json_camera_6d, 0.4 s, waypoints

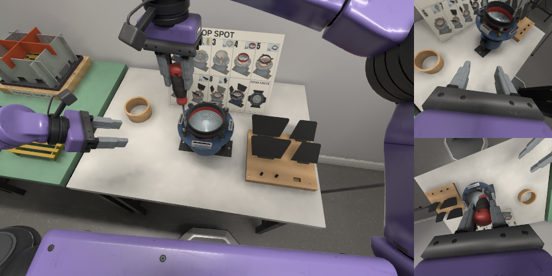R -59 -122 408, 1 57 82, -97 -21 16, 32. L -242 -13 536, 69 4 73, 45 77 -46, 56. Base. Head 4 59. Camera 1416, 0 -52 -86
{"right": {"position": [-0.059, -0.122, 0.408], "rotation": [-0.260, 0.793, -0.552, -0.966, -0.208, 0.155], "gripper": 0.032}, "left": {"position": [-0.242, -0.013, 0.536], "rotation": [0.576, -0.641, -0.507, 0.445, 0.766, -0.463], "gripper": 0.056}, "base": [0.000, 0.000, 0.000], "head": [0.078, 1.029]}

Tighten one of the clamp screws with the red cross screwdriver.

{"right": {"position": [-0.069, -0.120, 0.426], "rotation": [-0.153, 0.845, -0.512, -0.988, -0.131, 0.079], "gripper": 0.022}, "left": {"position": [-0.241, -0.013, 0.536], "rotation": [0.574, -0.641, -0.509, 0.444, 0.766, -0.465], "gripper": 0.056}, "base": [0.000, 0.000, 0.000], "head": [0.079, 1.028]}
